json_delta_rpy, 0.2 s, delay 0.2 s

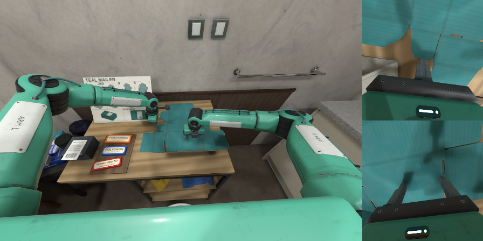R 548 -98 15, 7 0 -100, -1 -100 0, 85. L 649 134 33, 0 0 -100, -100 1 0, 0. Base. Camera 131 -4 647, 67 -4 -74, -5 -100 0

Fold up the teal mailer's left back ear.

{"left": {"position": {"x": -0.8, "y": 1.1, "z": -4.8}}}
